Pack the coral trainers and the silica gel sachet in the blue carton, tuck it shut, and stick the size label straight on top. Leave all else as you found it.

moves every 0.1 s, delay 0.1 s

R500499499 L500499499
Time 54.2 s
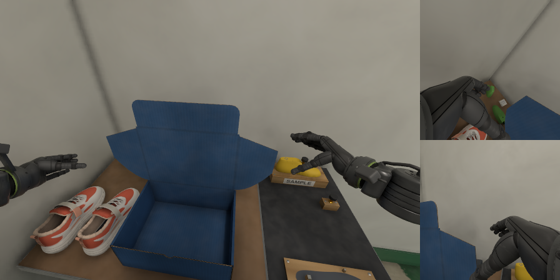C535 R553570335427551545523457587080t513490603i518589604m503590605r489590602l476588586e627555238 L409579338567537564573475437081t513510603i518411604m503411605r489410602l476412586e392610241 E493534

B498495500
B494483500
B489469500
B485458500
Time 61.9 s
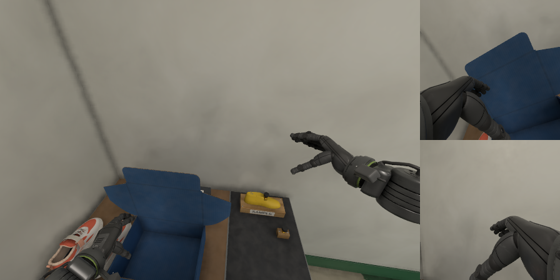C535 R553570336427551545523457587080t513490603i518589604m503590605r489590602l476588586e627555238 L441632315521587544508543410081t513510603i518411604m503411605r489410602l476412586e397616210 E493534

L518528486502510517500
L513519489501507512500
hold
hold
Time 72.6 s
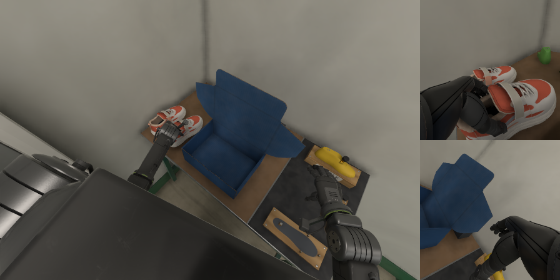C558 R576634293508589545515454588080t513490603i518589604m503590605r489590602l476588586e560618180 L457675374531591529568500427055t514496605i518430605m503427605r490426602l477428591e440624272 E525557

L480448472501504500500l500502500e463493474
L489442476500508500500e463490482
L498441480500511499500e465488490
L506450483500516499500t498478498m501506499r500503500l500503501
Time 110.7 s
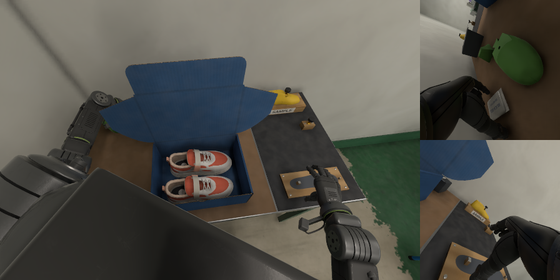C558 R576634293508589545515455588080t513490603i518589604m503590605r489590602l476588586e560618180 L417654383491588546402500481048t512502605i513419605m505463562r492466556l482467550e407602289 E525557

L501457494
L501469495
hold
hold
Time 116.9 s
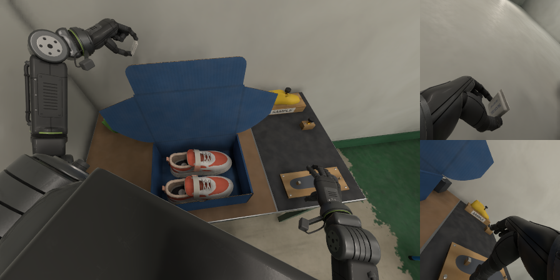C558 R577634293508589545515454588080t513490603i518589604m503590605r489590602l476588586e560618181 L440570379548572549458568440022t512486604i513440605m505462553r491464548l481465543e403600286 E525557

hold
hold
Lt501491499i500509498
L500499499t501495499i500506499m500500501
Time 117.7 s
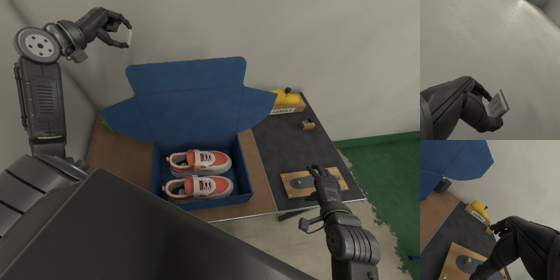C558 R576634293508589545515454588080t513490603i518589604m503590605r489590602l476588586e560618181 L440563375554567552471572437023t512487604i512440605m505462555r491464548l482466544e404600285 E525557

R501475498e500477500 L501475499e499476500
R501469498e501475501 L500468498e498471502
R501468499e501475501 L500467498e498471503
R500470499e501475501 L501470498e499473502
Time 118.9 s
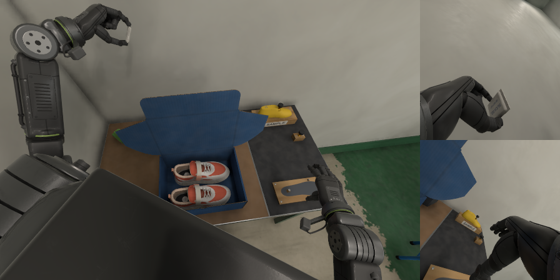C558 R577633293508589545515454588080t513490603i518589604m503590605r489590602l476588586e561618181 L441561375554567552471572437023t512487604i512440605m505463556r491465550l482466545e403600286 E525557

R501477499e499474500 L500476499e501476499
R501482499e498475499 L501482499e502480497
Re499484499 L501489498
hold
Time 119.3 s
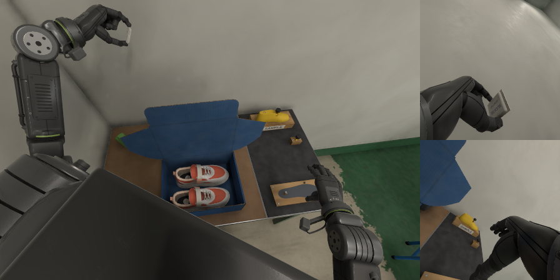C558 R577634293508589545515455588080t513490603i518589604m503590605r489590602l476588586e560618181 L441563375554567552471572437023t511487605i512440605m505463556r491465550l482466545e404600285 E525557

hold
hold
hold
B500497505
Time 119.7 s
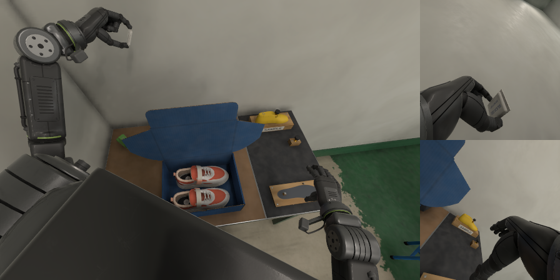C558 R577634294508589545515454588080t513490603i518589604m503590605r489590602l476588586e560618181 L441563375554567552471572437023t511487605i512440605m505463556r491465550l482466545e403601285 E525557

R500499498 B499491514
B499484525
B498477536
B498470546
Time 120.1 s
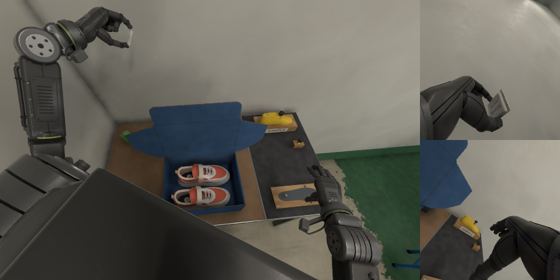C558 R577634293508589545515455588080t513490603i518589604m503590605r489590602l476588586e560618179 L441563375554567552471572437023t511487605i512440605m505463556r491465550l482466545e404601286 E525557

B498465554
B498460562
B498456568
B498453573
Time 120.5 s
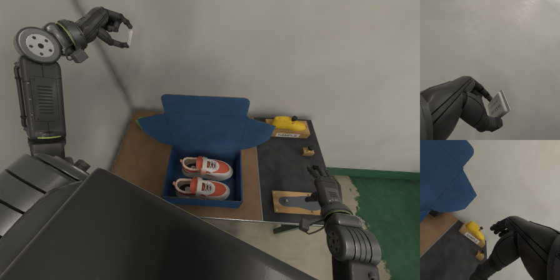C558 R577634293508589545515454588080t513490603i518589604m503590605r489590602l476588586e561618180 L441563375554567552471572437023t511487605i512440605m505463556r491465550l482466545e404601285 E525557

B499451577
Lt501493499 B499449579
B498449580
B498450578
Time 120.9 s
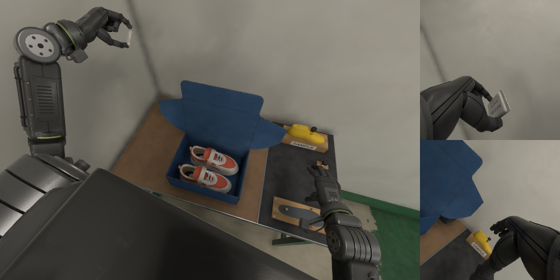C558 R577634293508589545515454588080t513490603i518589604m503590605r489590602l476588586e557618180 L441563375554567552471572437023t511487605i512440605m505463556r491465550l482466545e403601289 E525557

B498452575
B498454571
B498458565
B499463558
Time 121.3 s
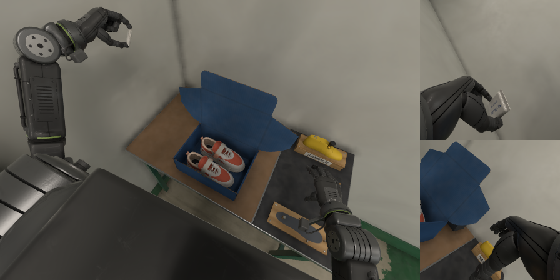C558 R576634294508589545515454588080t513490603i518589604m503590605r489590602l476588586e557618181 L441563375554567552471572437023t512487605i512440605m505463556r491465550l482466545e403601289 E525557

B499468549
B498474540
B498481530
B499488519
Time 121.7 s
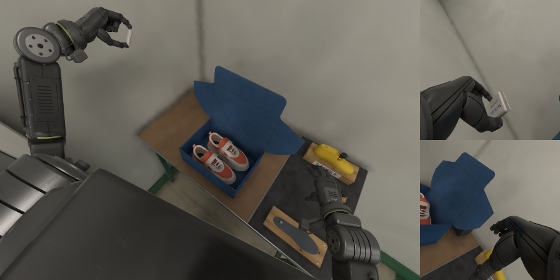C558 R576634294508589545515454588080t513490603i518589604m503590605r489590602l476588586e558618181 L440563375554567552471572437023t512487604i512440605m505463556r491465550l482466545e402601287 E525557

B500495509
hold
hold
hold
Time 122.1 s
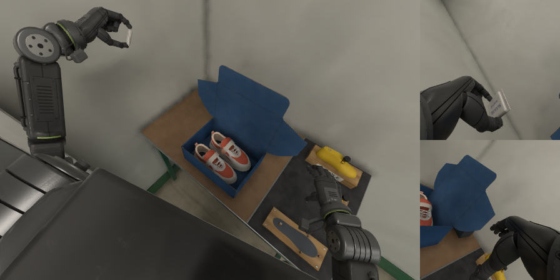C558 R576634293508589545515454588080t513490603i518589604m503590605r489590602l476588586e560618181 L441563375554567552471572437023t512487605i512440605m505463556r491465550l482466545e403601285 E525557

hold
hold
hold
hold
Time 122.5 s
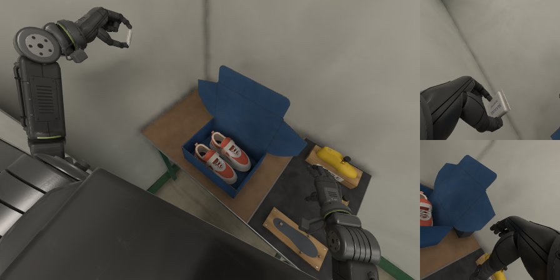C558 R576634293508589545515454588080t513490603i518589604m503590605r489590602l476588586e560618181 L441563375554567552471572437023t512487604i512440605m505463556r491465550l482466545e403601285 E525557

hold
L513514491501504505500
L527528484502509509500
L537539478503512513500
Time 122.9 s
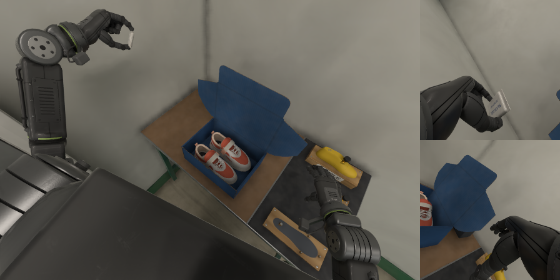C558 R577634293508589545515454588080t513490603i518589604m503590605r489590602l476588586e560618180 L444567373553569550465571439023t512487604i512440605m505463556r491465550l482466545e404603283 E525557

L540541476503513514500t501492499i501507499
L540542476503513514500t501490499i501509499m500499499r500500499
L540542476503514514500t501489499i501510498m500499498r500499499l500499499
L540542477502514514500t501488498i502512497r500499498
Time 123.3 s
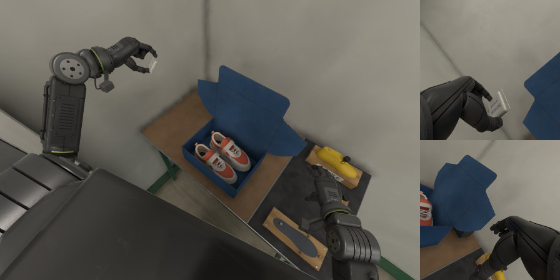C558 R576634293508589545515454588080t513490603i518589604m503590605r489590602l476588586e560618181 L458582365548575545445566449023t512486605i512440606m505463555r491465549l482466545e406607277 E525557

L540542476502514514500t501488498i502513497m500500498l500499498
L540542476502513514500t501487498i502513497m500500498
L540542476503513513500r500500499
L540542476503513513500
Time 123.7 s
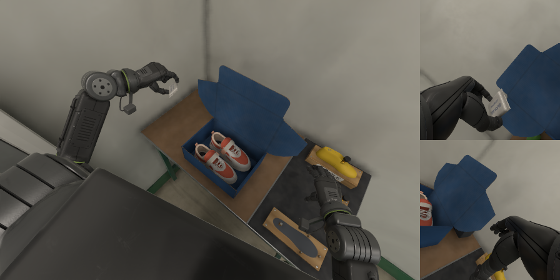C558 R576634293508589545515454588080t513490603i518589604m503590605r489590602l476588586e560618181 L470596359542581541429557459022t512486604i513440605m505462553r491464548l482465543e407608274 E525557

L540543476503514514500
L539542477502514514500
L539542477502513514500e511507504
L539542477503513514500
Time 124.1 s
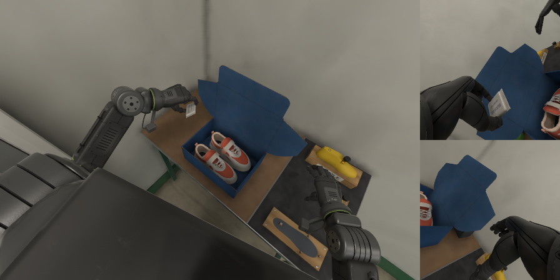C558 R576634293508589545515454588080t513490603i518589604m503590605r489590602l476588586e560618181 L484611351534586538415545473022t512486604i513441605m505462553r491464547l482465543e408610273 E525557

L540542476503513514500
L540542476503513514500
L540542476502513514500
L540542477503513513500
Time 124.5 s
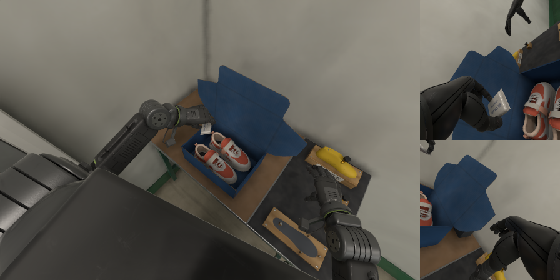C558 R576634293508589545515454588080t513490603i518589604m503590605r489590602l476588586e560618181 L499628342524590536405529491022t512486604i513441605m505462553r491464547l482465543e415614276 E525557

L540542477503513513500e529513506
L539542476503513514500e532513505
L539542476503513514500e534513505
L539542476503513514500
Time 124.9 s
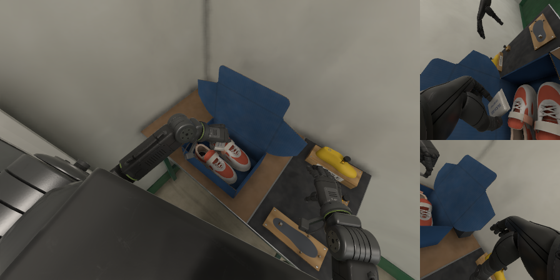C558 R576634293508589545515454588080t513490603i518589604m503590605r489590602l476588586e560618181 L511642335515592536401514505022t512486604i513441605m505462553r491464547l482465543e423617278 E525557

L537540477502513513500
L526527484502509509500
L513513491
hold
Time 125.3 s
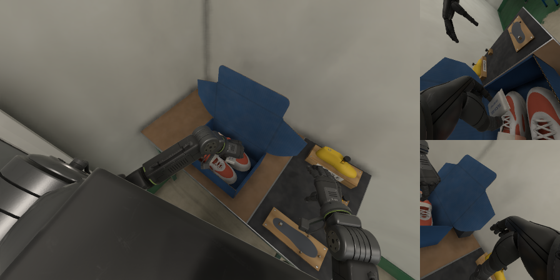C558 R576634293508589545516454588080t513490603i518589604m503590605r489590602l476588586e560618181 L522654329507593537402500518022t512486604i513441605m505462553r491464547l482465543e434621280 E525557

Lt501489499i501511498
Lt500493499i500507499
Lt500494499i500506499m500500501r500500501l500500501
Lm500500502
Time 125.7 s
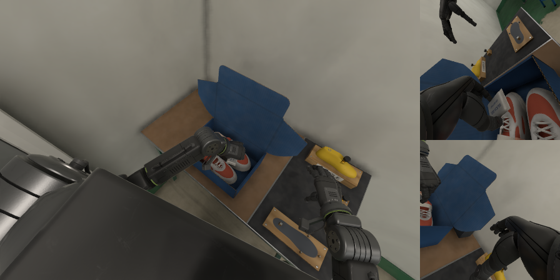C558 R576634293508589545515454588080t513490603i518589604m503590605r489590602l476588586e560618181 L523655328507593537402500518023t512486605i512440606m505462553r491464547l482465543e435621280 E525557

L499500500r500501502l501501502
Lm500501502
L498500500
hold
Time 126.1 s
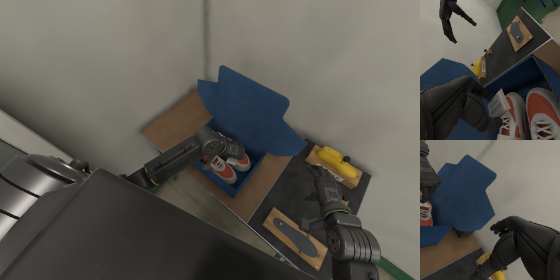C558 R576634293508589545515454588080t513490603i518589604m503590605r489590602l476588586e560618181 L522655328507593537402500518023t512487604i512440606m505463555r492465549l482466545e435621280 E525557

L499500499
hold
hold
L500513502
L500526504
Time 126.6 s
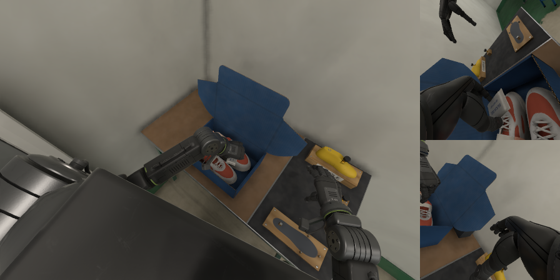C558 R576634293508589545515454588080t513490603i518589604m503590605r489590602l476588586e560618181 L522656329507593537402500518023t512487604i512440606m505463556r492465550l482466545e435621280 E525557

L501535506
L501537506t500492499i502508498
L501536506t500491499i502509498m500499500
L500533505t500490499i502510498m500499499r500499499l500499499
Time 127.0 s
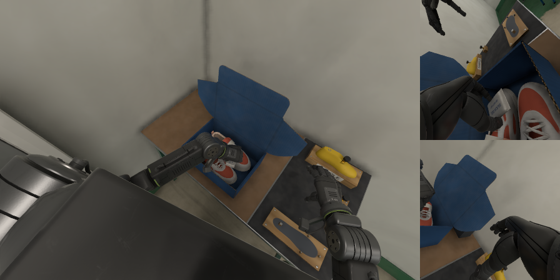C558 R576634293508589545515454588080t513490603i518589604m503590605r489590602l476588586e560618181 L523669331507593537402500518022t512487604i513440605m505463556r492465550l482466545e437621280 E525557

L500527503t500488499i501511498m500499498r500499498
L499521502t500487498i501512497e507502498
L500517501t501487498i501513497m500500498l500500499
L500515500t501489498i501511497
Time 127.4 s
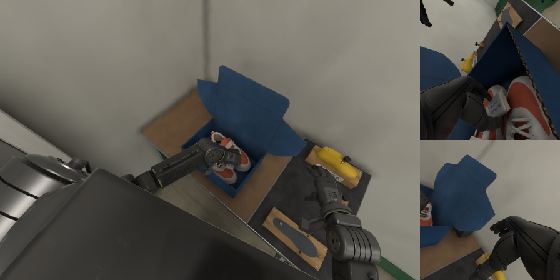C558 R576634293508589545515454588080t513490603i518589604m503590605r489590602l476588586e560618180 L523677332507593537402500518022t511486605i513440605m505462554r492464548l482465544e438622280 E525557

L500511500t501493499i501507498
Lt501495499i501506499m500500501
Lt503494499i501507499m500500502r500500501l500500501
Lt504492500i501508499
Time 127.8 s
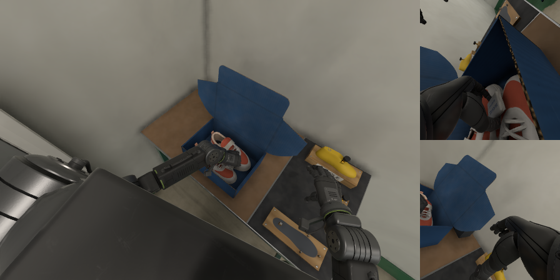C558 R576634294508589545515454588080t513490603i518589604m503590605r489590602l476588586e560618181 L523680333507593537402500518022t509486604i513440605m505462553r492464548l482465543e440622280 E525557

Lt505491499i501510498m500500501
L499500500t505489499i501511498m500500499r500500499l500500499
Lt505490499
Lm500500498
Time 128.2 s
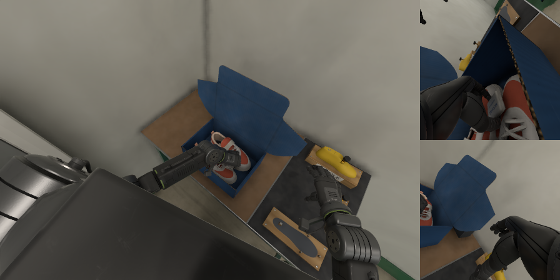C558 R576634293508589545515454588080t513490603i518589604m503590605r489590602l476588586e560618181 L523680333507593537402500518022t510486604i512440605m505462554r492464548l481465544e440622280 E525557

Lr500499499
L499500499
hold
hold
L499500500
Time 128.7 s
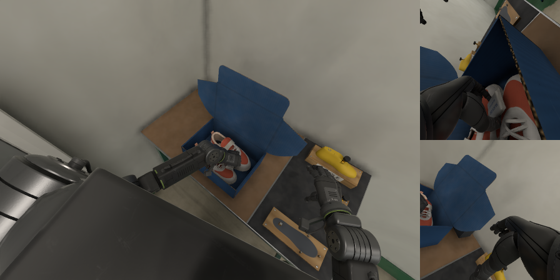C558 R576634293508589545515454588080t513490603i518589604m503590605r489590602l476588586e560618181 L523680333507593537402500519022t510486604i512441605m505462553r492464547l481465543e440622280 E525557

Lt505490499i501509498
Rt500506501i500494501m500494500r500494500l500496502 Lt502495500i500505499
Rt500511501i500489501m500488500r500488500l500491504 Lt499500500i500499500
Rt500511501i500487501m500488500r500488500 L499500499t499501500
Rt500512500i500489500m500488500r500488500 Lt500502500i500499500
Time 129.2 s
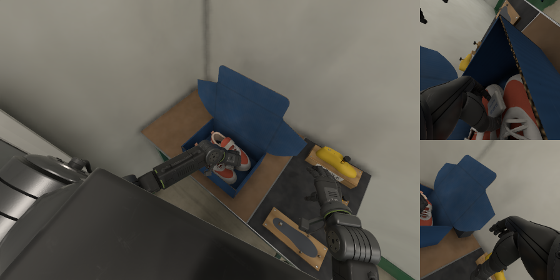C558 R576634293508589545515454588076t513495604i518583605m503584605r490584602l476584588e560618181 L523680333507593537402500519023t510486604i512440605m505462553r492464547l481465543e440622280 E525557

Rt500507501i500497500m500499500r500495500l500495502 Lt501503500i500499500
Rt501524498i500489500m500494500r500496500l501495502 Lt501504500i500497500
Rt500502500i500500499m500499500 Lt502509500i500490500m500501504r500500502l500501503
Rt501518497i500490499m500493499 Lt503509500i500490500m500500505r500502505
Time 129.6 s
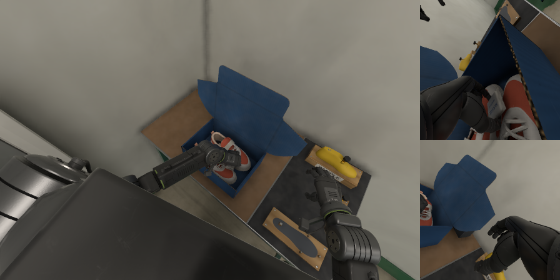C558 R576634293508589545515454588045t513514605i518570606m503574605r490574602l477576591e560618181 L523680333507593537402500518026t509488604i512437605m505462553r492464547l481465543e440622280 E525557

Rt499490500i500503500m500499500 Lt504509500i500494500m500500506r500501503l501502503
Lt504507500m500500505r500502505l501501504
Lt504505500m500500504r500501504
Rt500495500 Lm500500503l500500503
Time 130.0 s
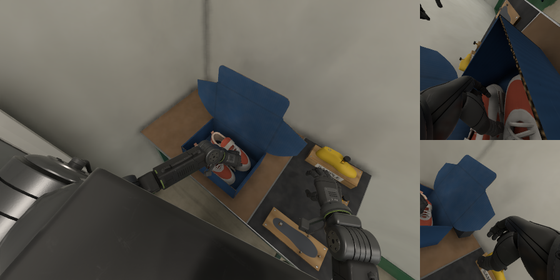C558 R576634293508589545515454588046t513512605i518570605m503571605r490573602l477574592e560618181 L523680333507593537402500518037t512495604i512429605m505463559r492465551l482467547e440622280 E525557

Lm500500502
Lt503502500r500500501
R494491508502500500500 L499494499
R485479521505501499500 L498484499t502501500
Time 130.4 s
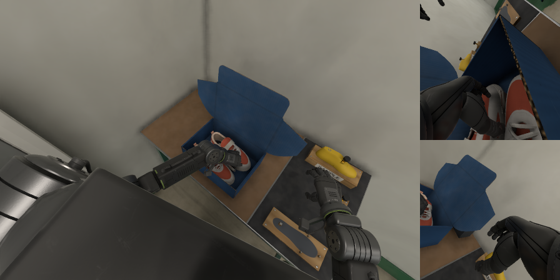C558 R576634293508589545515454588052t512507605i518572606m503572605r490573602l477574592e560618181 L523680333507593537402500518038t513497604i512429605m505463562r492466555l482467550e440622280 E525557

R477468531509501499500 L498469497t501500500
R472462535510501499500e487514536 L498455494t499497500
R470460535511501499500e501510535 L497445493t498495500
R470459533512500498500e511508535 L496440493
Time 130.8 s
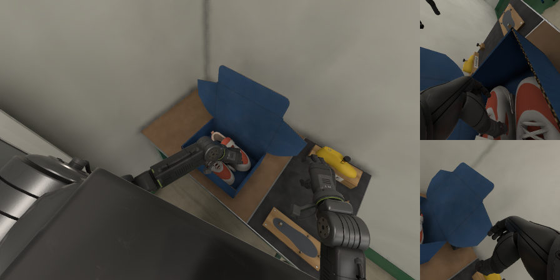C558 R569624304509584553516446583052t512507605i518572606m503572605r490573602l477574592e555624193 L523668331507593537402500518038t514497604i512429605m505463562r492466555l482467550e437621280 E525557

R471459532513500498500e515506536 L495448498499499496500
R471459532513499498500e518504539 L492461506499496490500
R470460534514498499500e517502541 L490476514499494485500
R470462536514497499500e515500544 L488485519499492481500
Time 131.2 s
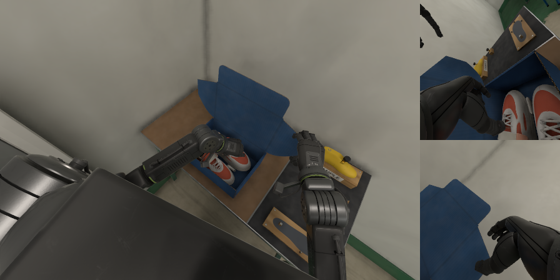C558 R559609317511575565515434574052t512507605i518572606m503572605r490573602l477574592e560625207 L521652332512592537401507516035t513493604i512429605m505463562r492466555l482467550e431620280 E525557

R471465538514497499500e516497547 L487490523499492480500
R474468541515496498500e520494550 L486492524499492479500
R477472545515495498500e523489551 L486493525499491479500
R480476549514495498500e523485552 L487492525499491479500
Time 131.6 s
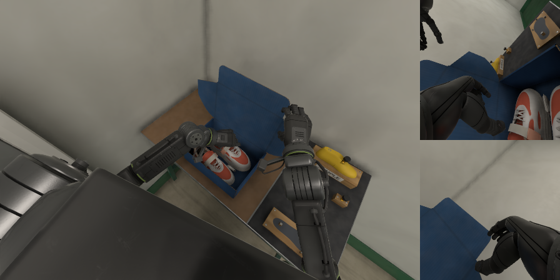C558 R550598329511565575512424564052t512507605i518572606m503572605r490573602l477574592e564625219 L518648338528589537404527508034t513493604i512429605m505463562r492466555l482467550e427619278 E525557

R485482540511496499500e518486542 L487493525499491480500
R492490523 L487493525500491480500
L487493525500491480500
L487493524499491479500
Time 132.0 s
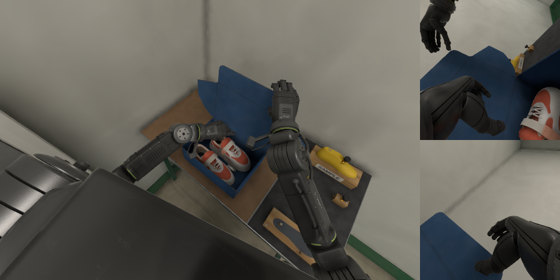C558 R544591343508554584508416553052t512507605i518572606m503572605r490573602l477574592e570620233 L514646347545580540413550498034t513493604i512429605m505463562r492466555l482467550e423617277 E525557

L487493524499491479500
L487494524499491479500
L488494525500491480500
L489494525500491480500
